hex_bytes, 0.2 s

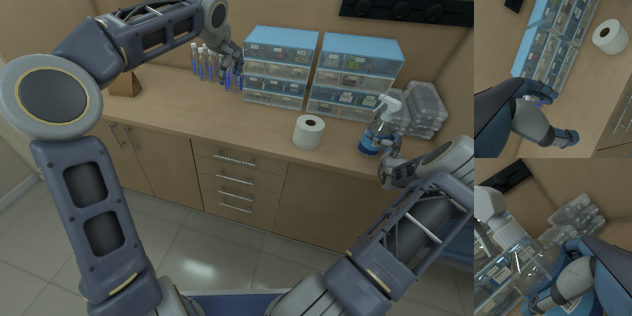R 525 544 653, -37 0 93, 93 0 37, 80, tips 12 -9 103, 17 84 106, 3 84 106, -11 83 102. L -22 308 620, -14 99 9, -56 0 -83, 56, tips 13 -5 105, 20 -74 105, 5 -74 105, -8 -34 55. Camera 634, 0 72 69, 100 0 0

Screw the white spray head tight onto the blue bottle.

8038067C280080080000080D7437948018A47A98018997B48078937C68008008008008008004E5800800800800800800800800800800800800
